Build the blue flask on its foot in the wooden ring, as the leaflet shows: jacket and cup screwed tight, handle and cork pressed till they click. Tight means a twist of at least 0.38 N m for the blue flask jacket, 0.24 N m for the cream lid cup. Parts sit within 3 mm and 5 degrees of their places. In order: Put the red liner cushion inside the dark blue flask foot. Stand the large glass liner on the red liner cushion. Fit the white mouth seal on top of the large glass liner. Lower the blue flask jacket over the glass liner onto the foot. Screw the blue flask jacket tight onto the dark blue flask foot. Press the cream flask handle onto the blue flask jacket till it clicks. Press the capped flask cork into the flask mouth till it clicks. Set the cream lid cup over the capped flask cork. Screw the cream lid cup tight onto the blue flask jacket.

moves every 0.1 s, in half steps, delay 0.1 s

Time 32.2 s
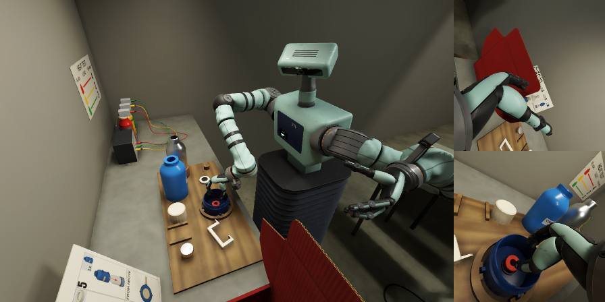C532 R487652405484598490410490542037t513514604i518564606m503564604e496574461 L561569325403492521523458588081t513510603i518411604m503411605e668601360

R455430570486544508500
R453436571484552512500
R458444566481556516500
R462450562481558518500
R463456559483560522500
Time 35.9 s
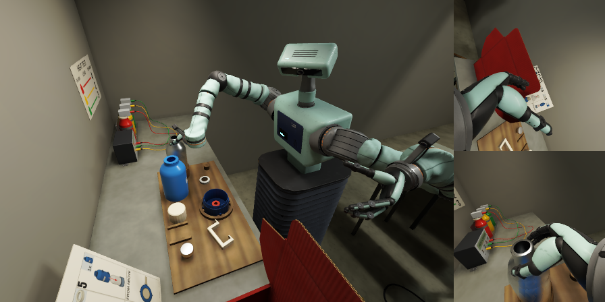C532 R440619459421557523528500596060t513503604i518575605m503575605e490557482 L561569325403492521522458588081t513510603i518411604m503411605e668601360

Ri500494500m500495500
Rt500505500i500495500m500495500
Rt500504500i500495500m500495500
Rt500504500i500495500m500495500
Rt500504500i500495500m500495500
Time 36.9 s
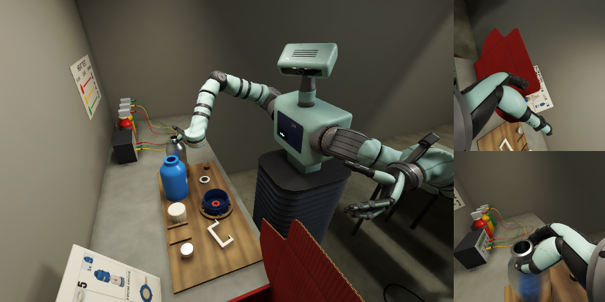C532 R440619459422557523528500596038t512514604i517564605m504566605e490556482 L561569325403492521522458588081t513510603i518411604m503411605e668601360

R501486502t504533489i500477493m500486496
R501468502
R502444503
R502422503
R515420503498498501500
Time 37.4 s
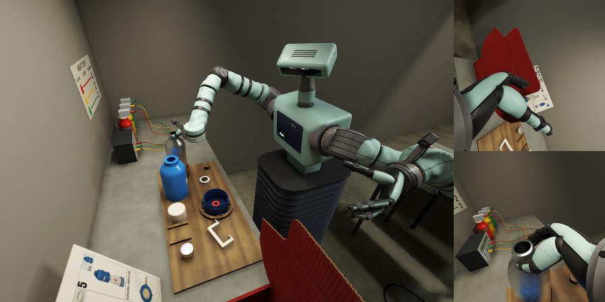C532 R439608459422558523528500596037t512515604i518564605m504565605e493549484 L560569325403492521522458588081t513510603i518411604m503411605e668601360

R537434497500494500500
R561450490500490500500
R588460484500486500500e528456509
R603468475500482500500
R605474466500476500500
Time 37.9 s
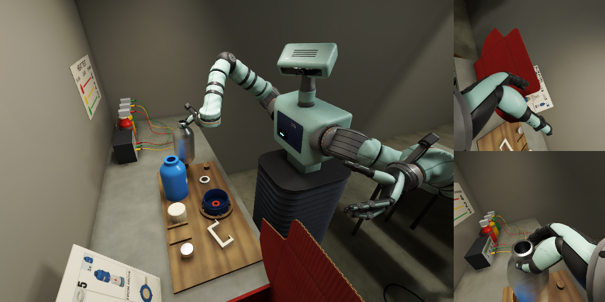C532 R458595455419557514517500599037t512515604i518564605m504565605e501536486 L561569325403492521522458588081t513510603i518411604m503411605e668601360

R601482455502472499500
R591490442501468497500
R580496430501464497500
R569504420500462500500
R558510413500462500500e517514446
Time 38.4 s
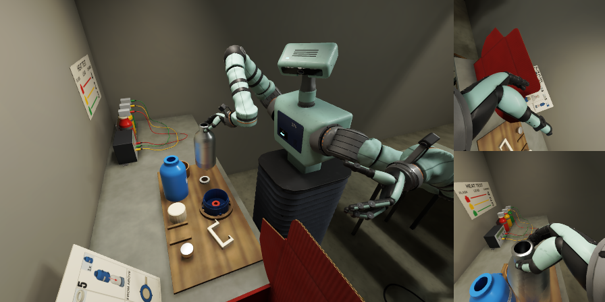C532 R481594436419558488485499599037t512515604i518564605m504565605e510531477 L561569325403492521522458588081t513510603i518411604m503411605e668600360

R545514407501464497500
R532518405499468498500t506533489
R524520405500474500500
R518518420500480500500
R512514442497486499500e505530465
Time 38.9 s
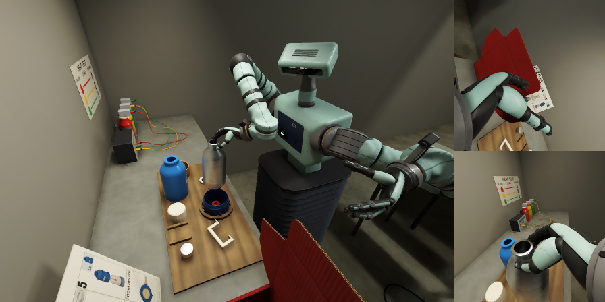C532 R489599412425558470462498592037t514514604i518564605m504564605e514537464 L561569325403492521522458588081t513510603i518411604m503411605e668600360

R507508468497490499500e496524481
R503502489e495514491
Re498506497
hold
hold
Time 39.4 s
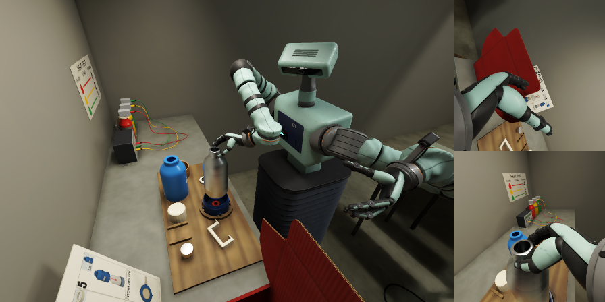C532 R490601406427559465456499590037t514514604i518564605m504564605e514541459 L561569325403492521522458588081t513510603i518411604m503410605e668600360

hold
hold
Re488512500
Re476524502
Re475528501
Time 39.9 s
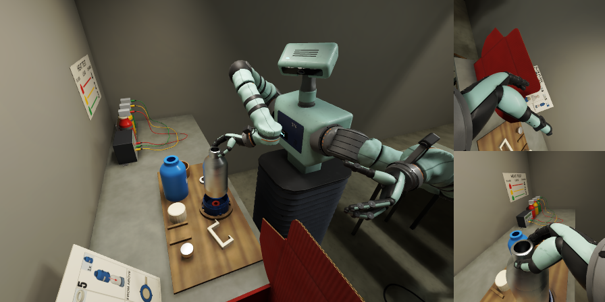C532 R490601406427559465456499590037t514514604i518564605m504564605e511544460 L561569325403492521522458588081t513510603i518411604m503411605e668600360

R499510503503500501500t502533489
R498528501506502503500
R501540502506502503500
R504544502503500501500e492538482
R502542503e484542488
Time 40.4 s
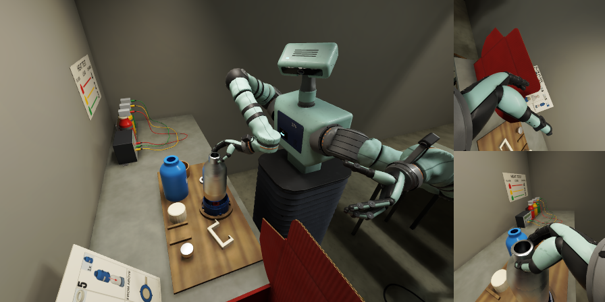C532 R490608405426559468457495590037t513514604i518564605m504564605e510549457 L561569325403492521522458588081t513510603i518411604m503411605e668600360

R500534504e492528491
R500524504e497522490
R504516502e498518492
R504510502e501508495
Re501504497
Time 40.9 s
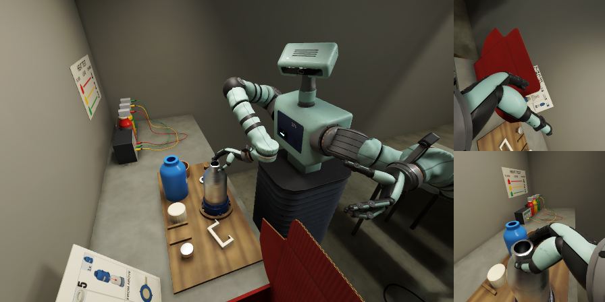C532 R490617405426559468457495590037t513514604i518564605m504564605e507557455 L561569325403492521522458588081t513510603i518411604m503411605e668600360

hold
R500498504
Rt503530490i499479494m499489497
Rt501514497i500490498m499495499
R501498502t499500500i501500500m500501500
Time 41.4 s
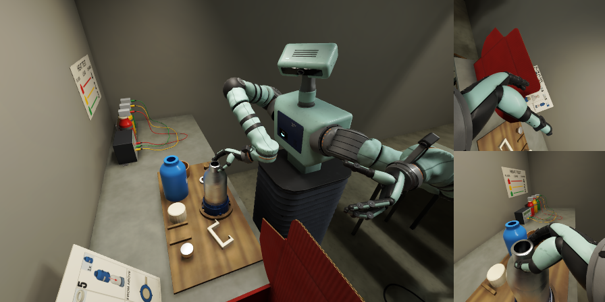C532 R490617406426559468457495590038t513514604i517564605m504564605e507557455 L561569325403492521522458588081t513510603i518411604m503411605e668600360

Rt500499500i501501500
Rt500499500i500502500m500502500
Rt500499500i500502500m500503500
Rt500497500i500503500m500504500
Rt500491500i500509500m500509500
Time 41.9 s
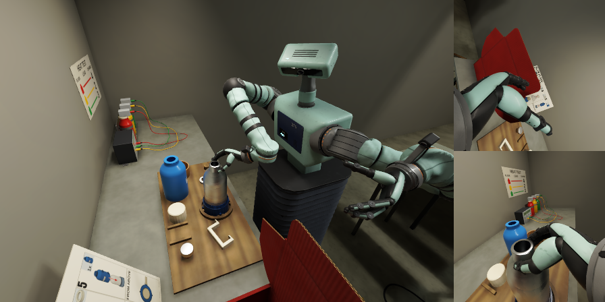C532 R490617406426559468457495590044t513511604i518568605m504568605e507557455 L561569325403492521522458588081t513510603i518411604m503411605e668600360

Rt499491500i500510500m500509500
Ri500506500m500506500
Ri500501500
R515486510
R533472518t500501500m499500500e501486506
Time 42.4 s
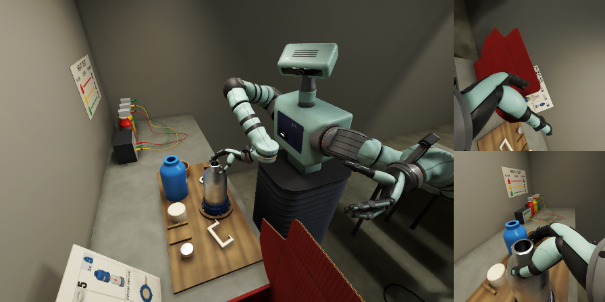C532 R491616406426559468457495590061t513502604i518576605m504576605e508556455 L561569325403492521522458588081t513510603i518411604m503411605e668601360

R538472533503496494500t500501500e494480517
R530484552506490487500e487468533
R512504569512482477500e471470554
R492524581519476468500e455474577
R476536581523472464500e453484585
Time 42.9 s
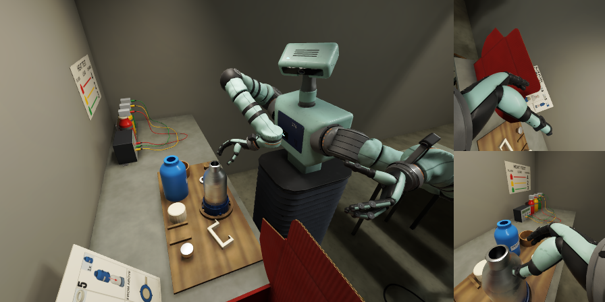C532 R496616421441573465444495583060t513503604i518576605m503576605e501549467 L561569325403492521523458588081t513510603i518411604m503410605e668600360

R469540574527468463500e453494590
R466540561528462465500
R463540552530458469500
R460542546531456473500
R457544541529454478500
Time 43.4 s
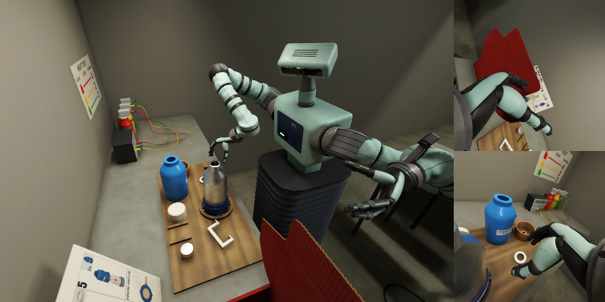C532 R487629437480594474417498556060t513503604i518576605m503576605e490551492 L561569325403492521523458588081t513510603i518411604m503410605e668601360

R454548536528450484500
R453554534527450487500
R455564531524452490500
R457574525520454495500
R467572519515464498500
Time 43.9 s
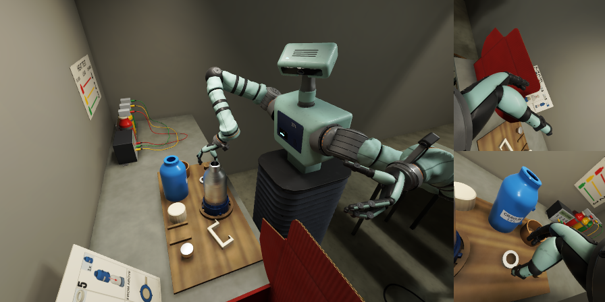C532 R475647446499600494401500512060t513503604i518576605m503576605e485559504 L561569325403492521522458588081t513510603i518411604m503411605e668601360

R479566512512474500500
R490548506507484500500
R498528504503490501500
R501512502
R501502502
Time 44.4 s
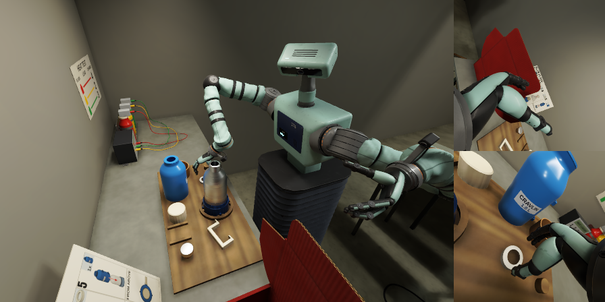C532 R472658447500600500400500497060t513503604i518576605m503576605e483566503 L561569325403492521522458588081t513510603i518411604m503411605e668601360

hold
hold
R501524502
R500548500
R500548500
R501534502
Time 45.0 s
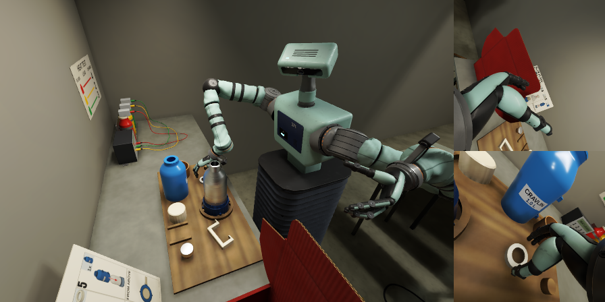C532 R472666447500600500400500497060t513503604i518576605m503576605e482572500 L561569325403492521522458588081t513510603i518411604m503411605e668601360

R502516503
hold
R501498502
hold
Rt500503500i500498500m500497500
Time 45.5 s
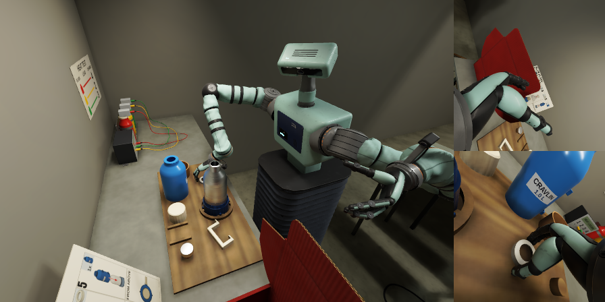C532 R472669447500600500400500497060t513503604i518576605m503576605e481574500 L561569325403492521522458588081t513510603i518411604m503411605e668601360

Rt500505500i500495500m500495500
Rt500505500m500495500
Rt500505500i500495500m500495500
Rt500505500i500495500m500495500
Ri500495500m500495500
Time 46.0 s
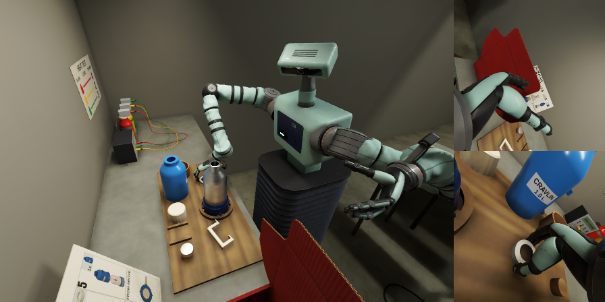C532 R472669447500600500400500497048t513508604i518569605m503569605e481574500 L561569325403492521522458588081t513510603i518411604m503411605e668601360

Rt500501500i500499500m501500500
Rt500506500i500498500m500499500
Rt500511499i499495499m500498499
Rt501512499i499494499m500497499
R501494502t501512499i500493499m500495499
R501480502
R501460502
